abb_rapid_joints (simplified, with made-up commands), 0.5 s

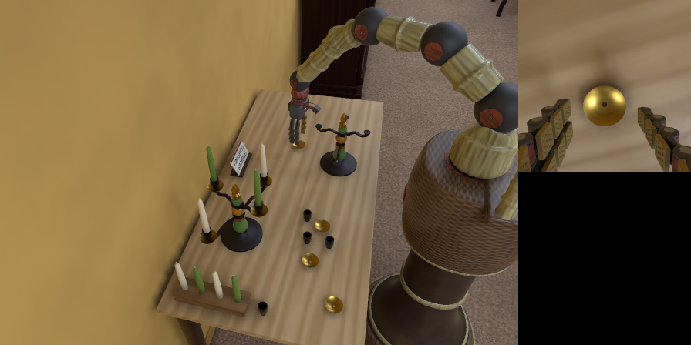R joints 27 60 24 58 0 38 -17, 666 -320 64, 0 0 -100, -17 -98 0, 72. Torso joints 419. Base. Camera 301 1000 1177, 28 -66 -70, -94 -35 -5
MoveAbsJ [26.7,59.6,24.2,58.3,-0.1,37.8,-16.6], v10, fine, tool0;
g_MoveTo 72.1;
Set_torso [419.0];
Set_base [0.0,0.0,0.0];

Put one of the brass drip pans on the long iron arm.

MoveAbsJ [26.8,63.7,24.1,55.6,-0.1,36.2,-16.6], v80, fine, tool0;
g_MoveTo 48.1;
Set_base [0.0,0.1,0.0];
